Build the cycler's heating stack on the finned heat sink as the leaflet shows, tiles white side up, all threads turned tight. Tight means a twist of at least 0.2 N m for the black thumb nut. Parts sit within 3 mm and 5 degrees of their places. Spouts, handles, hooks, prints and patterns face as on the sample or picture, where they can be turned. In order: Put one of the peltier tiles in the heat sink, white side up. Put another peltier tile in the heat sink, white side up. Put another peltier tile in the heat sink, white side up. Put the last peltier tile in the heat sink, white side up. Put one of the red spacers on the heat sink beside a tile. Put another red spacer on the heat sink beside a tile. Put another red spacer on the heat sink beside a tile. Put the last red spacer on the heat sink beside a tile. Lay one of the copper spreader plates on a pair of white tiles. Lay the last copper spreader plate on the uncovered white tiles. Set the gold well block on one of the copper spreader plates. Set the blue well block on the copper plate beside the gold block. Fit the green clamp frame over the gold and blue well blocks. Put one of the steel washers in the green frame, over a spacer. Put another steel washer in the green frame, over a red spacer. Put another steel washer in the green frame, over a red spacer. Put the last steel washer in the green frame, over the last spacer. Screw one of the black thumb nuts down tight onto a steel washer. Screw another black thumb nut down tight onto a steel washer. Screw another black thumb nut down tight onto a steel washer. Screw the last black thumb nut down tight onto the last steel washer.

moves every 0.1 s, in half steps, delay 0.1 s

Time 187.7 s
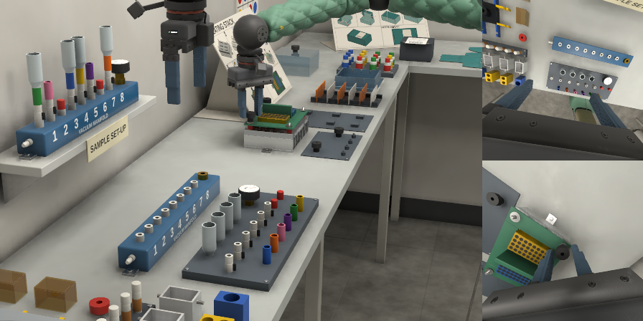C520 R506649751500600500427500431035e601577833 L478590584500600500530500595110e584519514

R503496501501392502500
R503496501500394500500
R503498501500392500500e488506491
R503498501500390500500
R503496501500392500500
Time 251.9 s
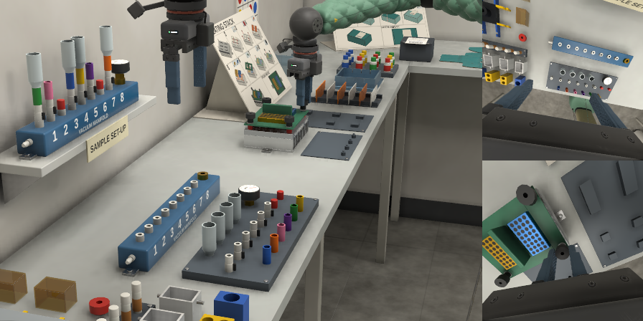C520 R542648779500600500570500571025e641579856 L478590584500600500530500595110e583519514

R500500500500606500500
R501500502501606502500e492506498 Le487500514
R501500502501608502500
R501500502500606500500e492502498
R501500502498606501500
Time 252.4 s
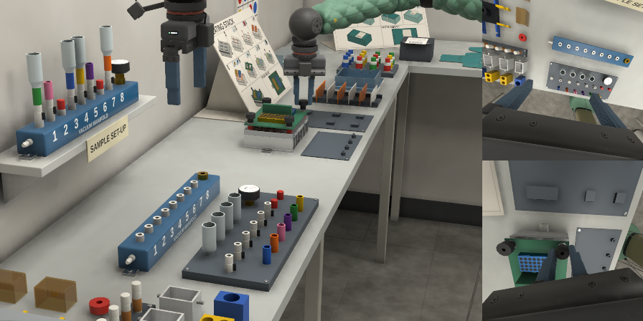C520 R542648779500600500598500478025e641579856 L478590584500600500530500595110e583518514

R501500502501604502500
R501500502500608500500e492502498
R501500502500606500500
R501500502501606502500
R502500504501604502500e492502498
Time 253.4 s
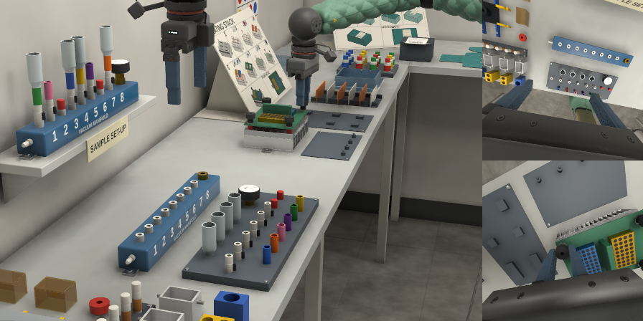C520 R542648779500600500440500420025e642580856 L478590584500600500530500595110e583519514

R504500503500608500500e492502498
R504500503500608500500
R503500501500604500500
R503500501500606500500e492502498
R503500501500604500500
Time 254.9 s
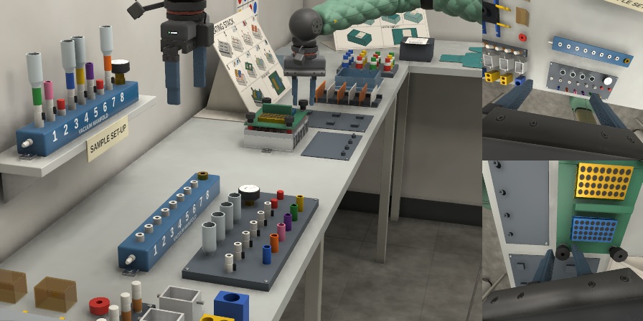C520 R542649779500600500402500481034e642580856 L478590584500600500530500595110e583519514

R503496501500392500500
R503496501500392500500e489502497
R503498501500394500500 Le482494510
R501498502499392503500e491496496
R503500501500390500500
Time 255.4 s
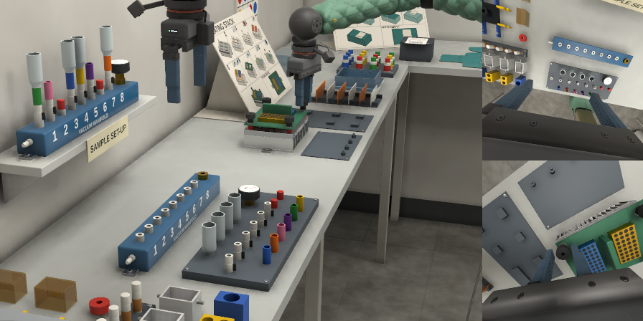C520 R542649779500600500466500406034e642580856 L478590584500600500530500595110e583519514

R503494501500394500500
R503498501500392500500e492502498
R503498501500392500500
R503496501500392500500e492500498
R501498502500392500500
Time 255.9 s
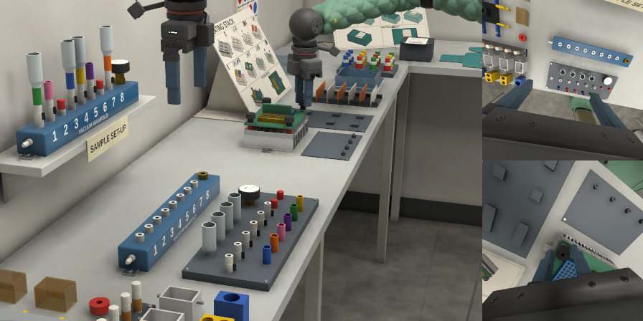C520 R542649779500600500562500422034e642579856 L478590584500600500530500595110e583520514

R501498502500392500500e489502497
R503498501500394500500
R503498501498392501500
R503500501500392500500e491502496 Le487500514
R503496501500392500500
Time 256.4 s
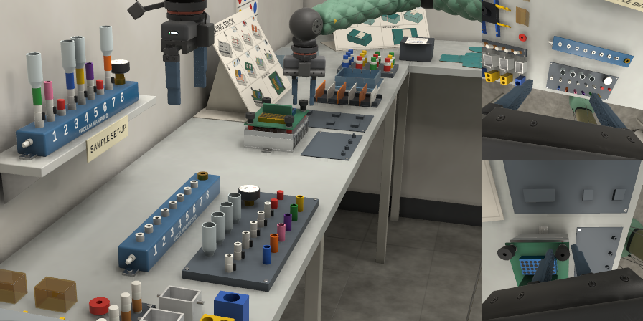C520 R542649779500600500599500514034e642579856 L478590584500600500530500595110e583519514

R503494501500394500500
R503496501500394500500e488498495
R503498501500394500500
R503498501500390500500
R503498501500392500500e492502498
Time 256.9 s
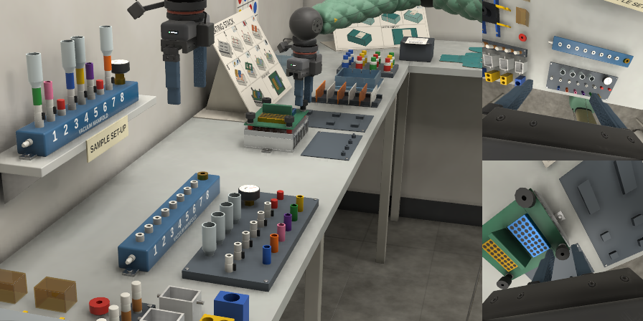C520 R542648779500600500540500592034e642579856 L478590584500600500530500595110e583519514

R501498502500392500500
R501498502500394500500e485500494
R503498501500406500482
R503498501500482500500
R503500501500562500500
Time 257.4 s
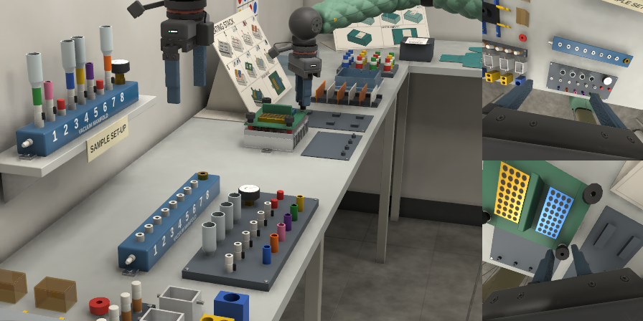C520 R542649779500600500468500595032e642579856 L478590584500600500530500595110e583518514

R503496501500602500500e491500496 Le485496515
R501496502500610500500 Le486504512
R501496502501610502500
R503496501501608502500e492502498
R503496501500608500500
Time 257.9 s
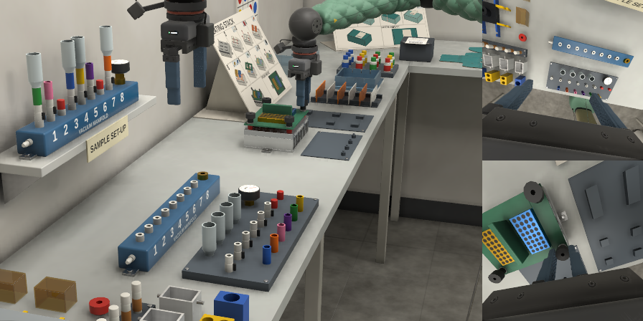C520 R542649779500600500563500578023e642579856 L478590584500600500530500595110e583519514

R503496501498608501490e491500496
R503496501498606501500
R503496501500608500500
R503496501500608500500e489500497
R503496501500610500500
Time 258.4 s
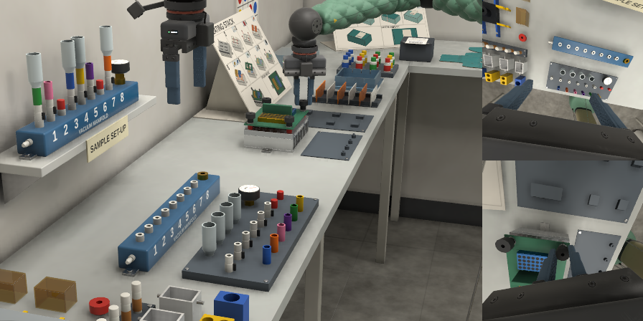C520 R542649779500600500599500486023e642579856 L478590584500600500530500595110e583519514

R503496501500608500500
R503496501501610502500e488504495
R501496502500608500500
R500496500500608500500e491502496 Le485494515
R501496502501606502500
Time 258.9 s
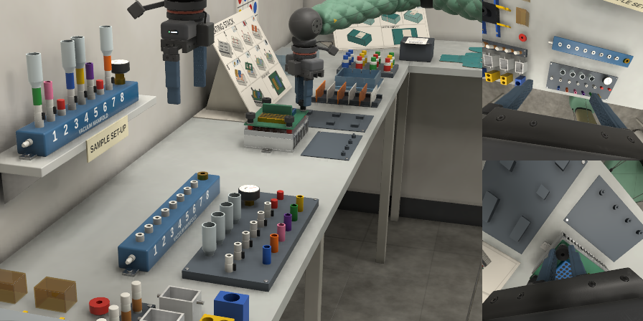C520 R542649779500600500540500408023e641580856 L478590584500600500530500595110e583518514

R501496502501608502500e492502498
R501496502500610500500 Le485502510
R501496502501610502500e488500495
R501496502501606502500
R501496502500606500500
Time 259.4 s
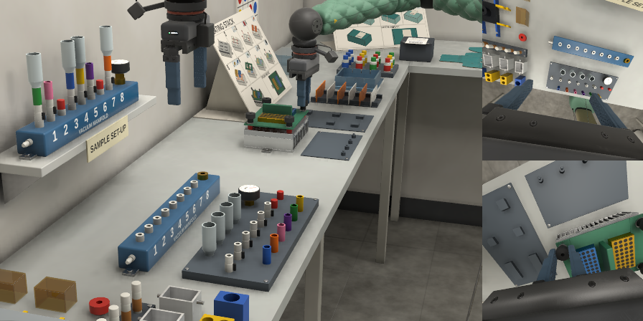C520 R542649779500600500442500419023e642580856 L478590584500600500530500595110e583519513

R501496502500608500500e488500495
R501496502501608502500
R501496502500608500500
R501496502500610500500e492502498
R502496504500608500500
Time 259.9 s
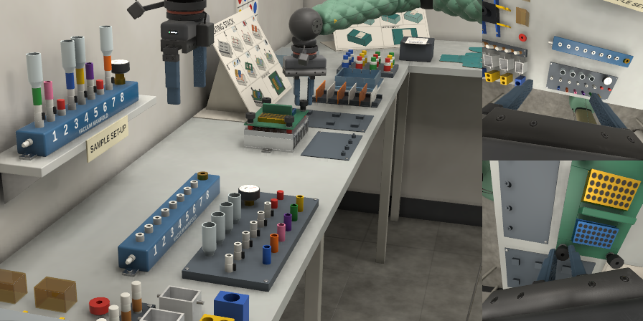C520 R542649779500600500400500508023e642580856 L478590584500600500530500595110e583520514

R502496504500600500500
R502496504500564500500
hold
hold
hold
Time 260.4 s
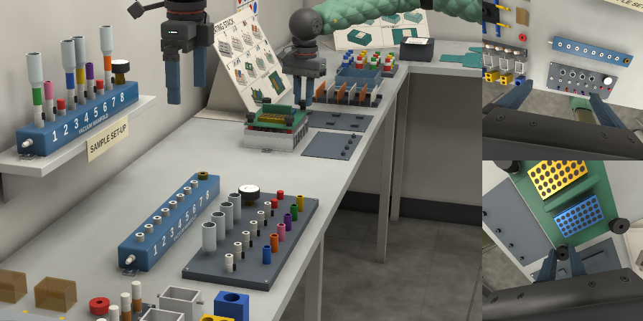C520 R542649779500600499416500554023e642581856 L478590584500600500530500595110e583520514

R504496503500454500511e488496495
R504496503501408502500
R502496504501390502500
R503496501502390499500e486498496
R503498501502392499500
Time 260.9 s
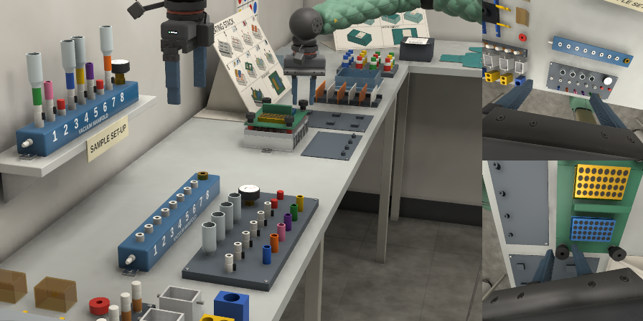C520 R542648779500600500402500482034e642580856 L478590584500600500530500595110e583519514

R503500501500390500500
R503502501500392500500e492502498
R503496501500390500500
R503496501500392500500
R503498501500390500500e492502498
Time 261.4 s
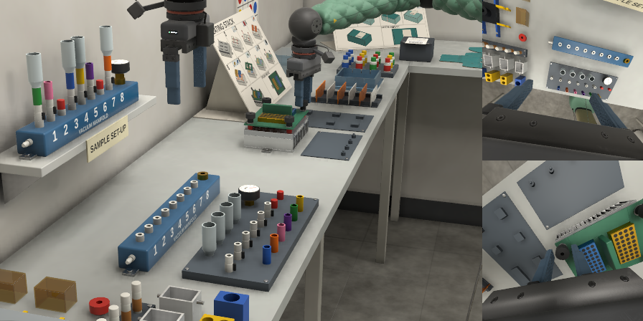C520 R542649779500600500465500406034e641580856 L478590584500600500530500595110e583519513

R503498501500392500500
R503498501500392500500
R503498501498394501500e492500498 Le485496515
R504498503498392501500
R504496503500390500500
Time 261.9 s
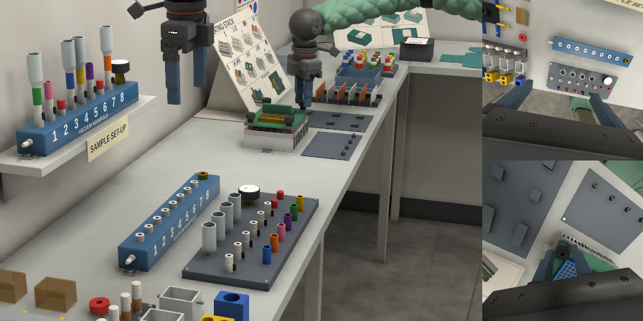C520 R542649779500600500562500421034e642580856 L478590584500600500530500595110e583519514

R503496501500390500500e488498495
R500498500500390500500
R501498502500392500500
R503496501500392500500e492500498
R504498503500394500500
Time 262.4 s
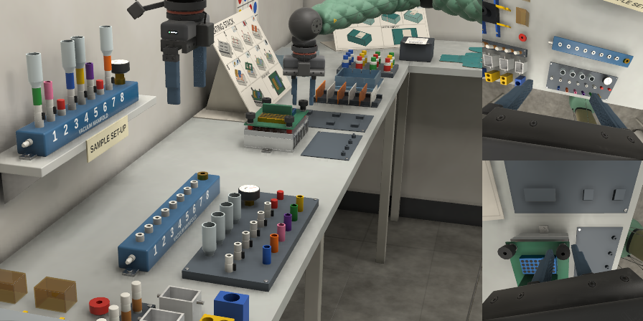C520 R542649779500600500599500512034e642579856 L478590584500600500530500595110e583520514

R503498501500390500500
R503498501500392500500e489500497
R503498501500392500500
R503498501500392500500
R503500501500392500500e488504495
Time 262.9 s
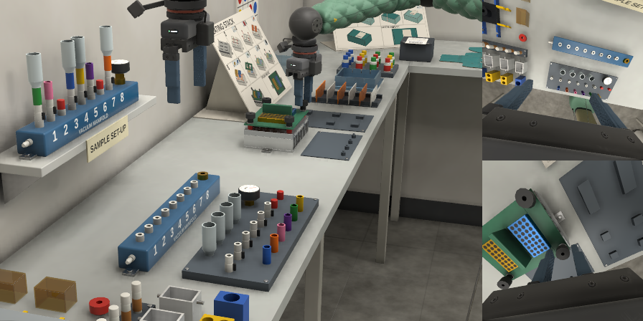C520 R542649779500600500541500591034e641579856 L478590584500600500530500595110e583518514

R501496502500390500500
R503496501500392500500
R503498501500408500481e492500498
R503498501500484500500
R503498501500566500500
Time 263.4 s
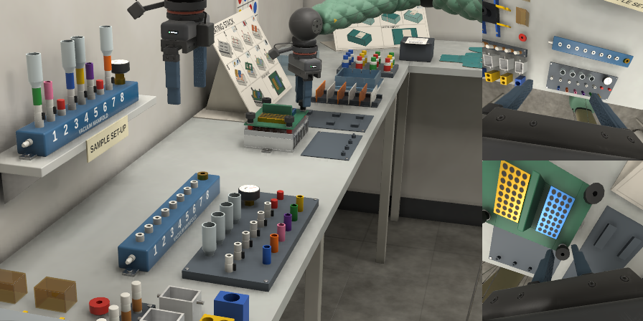C520 R542649779500600500468500595024e641579856 L478590584500600500530500595110e583519514

R503498501500602500500e492500498
R503498501500606500500
R503498501500610500500
R503498501498608501500e492504498
R503498501500608500500
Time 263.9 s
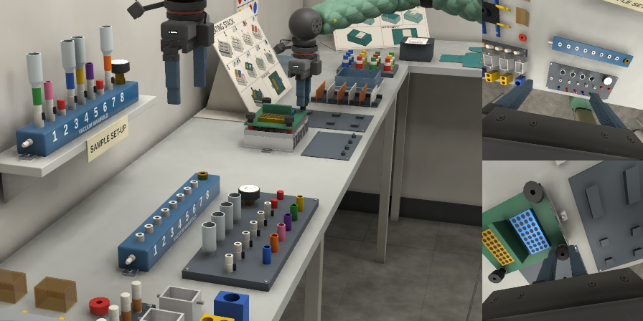C520 R542649779500600500563500578024e642579856 L478590584500600500530500595110e583519514

R503498501500606500500
R503498501500608500500e492504498
R503498501500608500500 Le487504514
R503498501501608502500e488502495
R503498501501608502500
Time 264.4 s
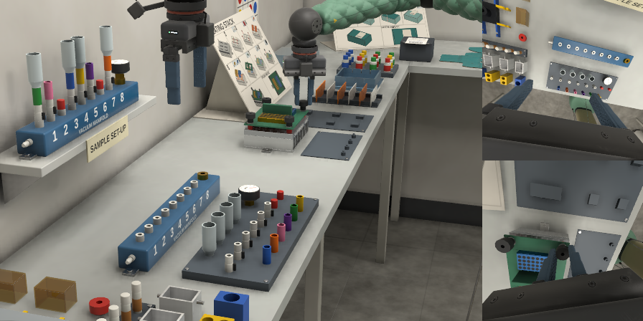C520 R542649779500600500599500487023e641580856 L478590584500600500530500595110e583519514

R503498501500610500500e492498498
R503498501500606500500
R501498502501608502500
R501498502501608502500e492502498
R501498502501610502500
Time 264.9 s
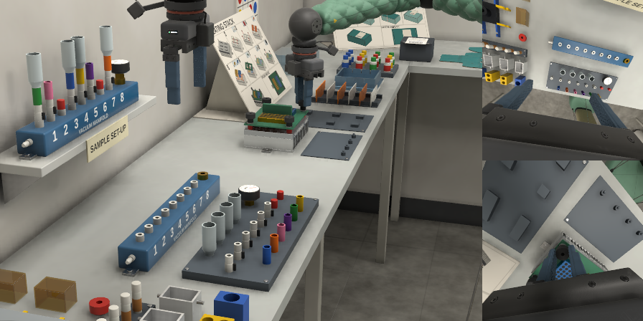C520 R542649779500600500540500408023e641580856 L478590584500600500530500595110e583519514

R501498502501608502500
R501498502501608502500e492502498
R501498502500608500500
R501498502500610500500
R501498502501608502500e492502498
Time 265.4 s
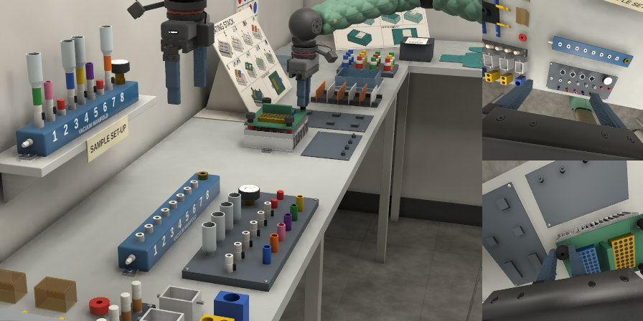C520 R542649779500600500441500419023e642580856 L478590584500600500530500595110e583519514

R501498502501606502500
R501498502500606500500
R501498502500610500500e492502498
R501498502500610500500
R503498501500610500500
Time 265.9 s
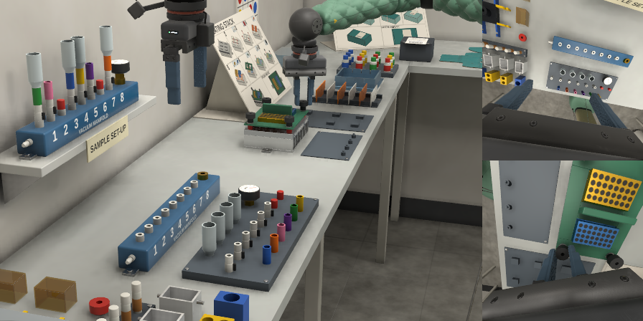C520 R542649779500600500400500508023e642580856 L478590584500600500530500595110e583520514

R503498501500600500500e492500498
R503498501500564500500
R503498501500522500500
hold
hold
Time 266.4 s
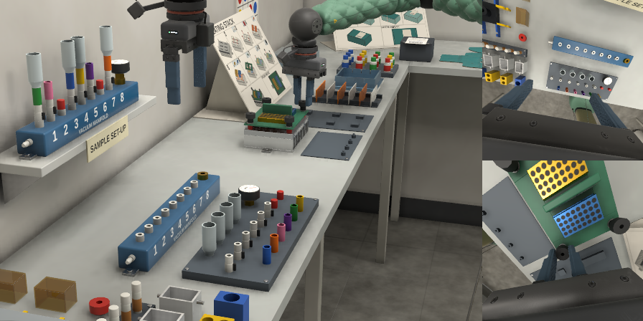C520 R542649779500600500415500553023e642580856 L478590584500600500530500595110e583520514

R501498502500454500511
R501498502500408500500
R501498502500392500500e492498498
R503498501500390500500
R503496501500390500500
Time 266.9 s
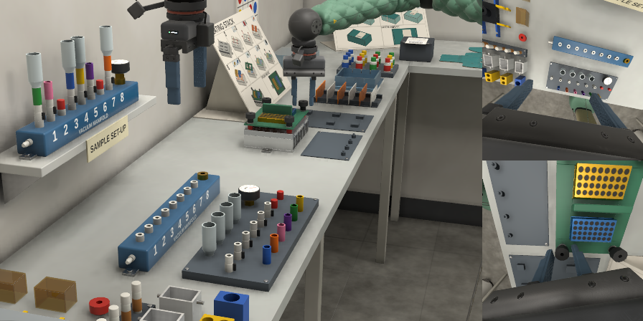C520 R542649779500600500402500482034e641580856 L478590584500600500530500595110e583521514

R503496501500392500500e489502497
R504498503498394501500
R503498501498392501500
R504502503500390500500e491502496 Le485500515
R503496501501392502500
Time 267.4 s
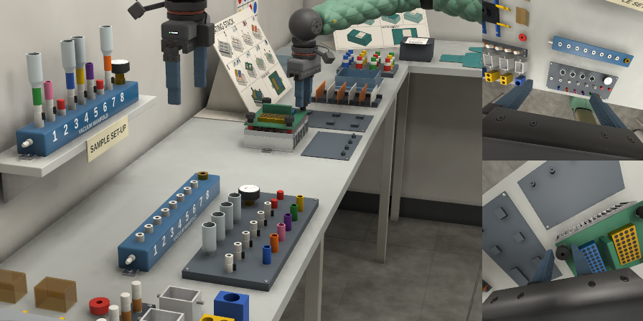C520 R542649779500600500465500406034e641580856 L478590584500600500530500595110e583519514

R503496501501392502500
R503498501500394500500e492498498
R503498501500392500500
R503496501500394500500
R503498501500392500500
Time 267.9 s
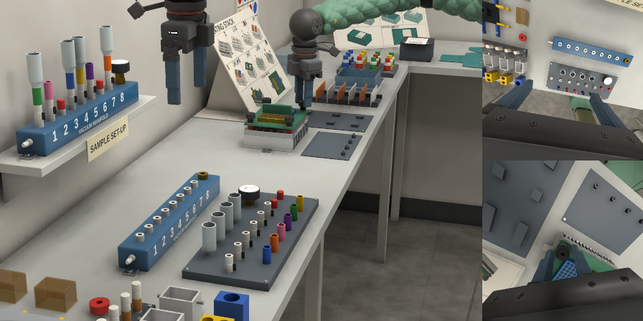C520 R542649779500600500563500422034e642580856 L478590584500600500530500595110e583520514

R501498502500394500500e492500498
R501498502500394500500
R503496501500390500500e492498498
R503498501500392500500
R503498501500394500500
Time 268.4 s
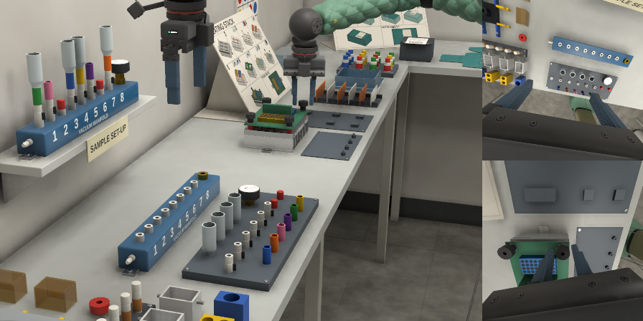C520 R542649779500600500599500513034e642579856 L478590584500600500530500595110e583520514

R503500501500392500500e492502498
R503498501500392500500
R503496501500394500500
R503496501500392500500e492502498
R504498503500392500500
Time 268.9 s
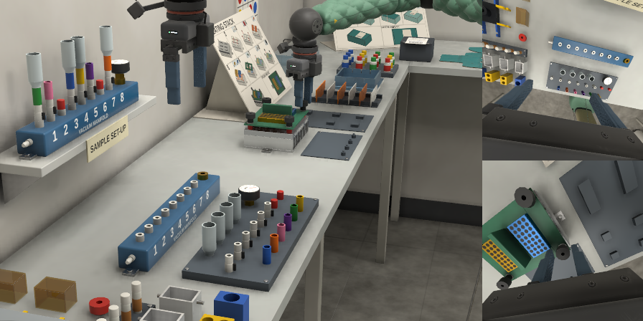C520 R542649779500600500539500592034e642580856 L478590584500600500530500595110e583520514

R503498501500394500500e489502497
R503498501500392500500
R501498502500408500481
R503500501500484500500e492502498
R503498501500566500500
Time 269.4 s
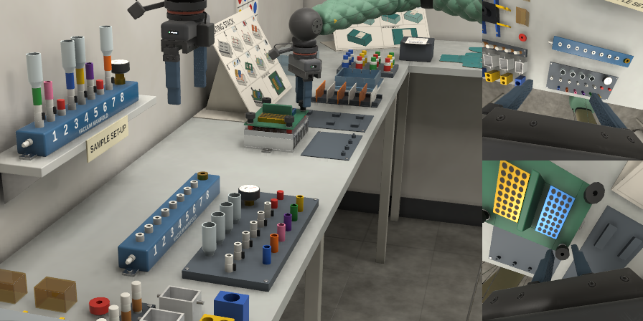C520 R542649779500600500468500595024e642580856 L478590584500600500530500595110e583519514

R503496501500602500500
R503496501500608500500e492500498
R503496501500608500500
R503496501500610500490
R503496501500610500500e489500497
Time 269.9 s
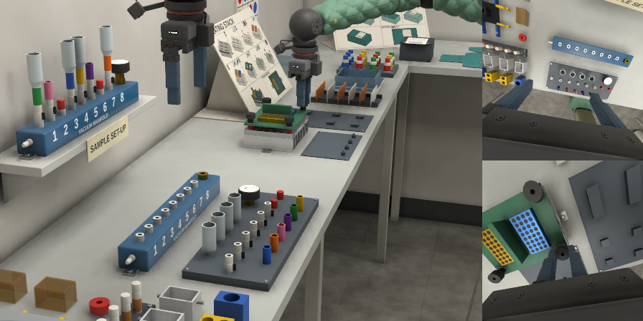C520 R542649779500600500563500578023e642580856 L478590584500600500530500595110e584520514

R503496501500608500500
R503496501500610500500
R503496501500608500500e492502498
R503496501500608500500
R503496501500608500500
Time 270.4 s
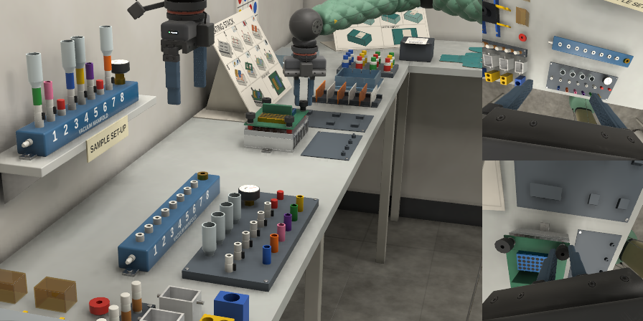C520 R542649779500600500599500487023e642580856 L478590584500600500530500595110e583520514

R503496501500608500500e489500497
R503496501500610500500 Le483498511
R503496501500610500500e492500498
R501496502500608500500
R501496502500610500500
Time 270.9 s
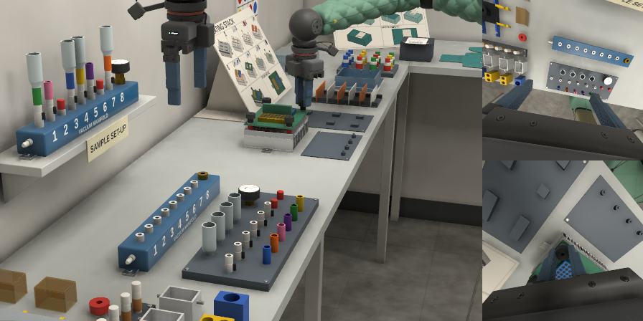C520 R542649779500600500540500408023e641580856 L478590584500600500530500595110e583520514

R501496502500608500500e489502497
R501496502501608502500
R501496502501610502500e488498495
R501496502500608500500
R501496502500608500500
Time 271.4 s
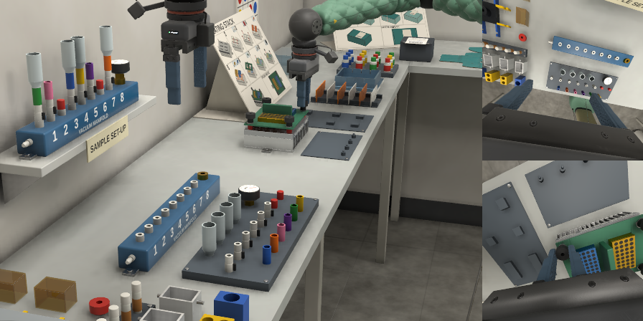C520 R542649779500600500443500418023e641580856 L478590584500600500530500595110e583520514

R501496502500610500500e492500498
R501496502500606500500
R501496502500610500500
R501496502500608500500e492500498
R501496502500610500500
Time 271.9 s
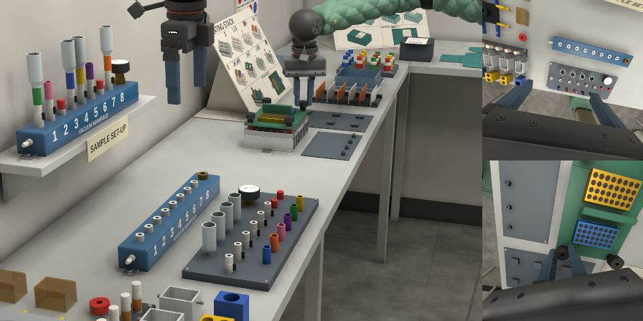C520 R542649779500600500400500507023e642580856 L478590584500600500530500595110e583520514

R501496502500602500500
R503496501500562500500
hold
hold
hold
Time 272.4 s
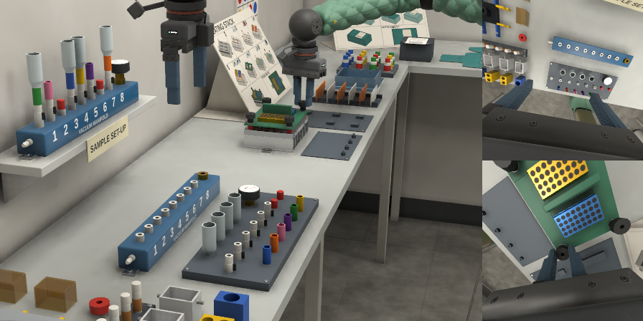C520 R542649779500600500415500553023e642581856 L478590584500600500530500595110e583520514

R501496502500454500511e489498497
R501496502500410500500
R501496502501392502500
R505500502500390500500e495502498
R503498501500390500500
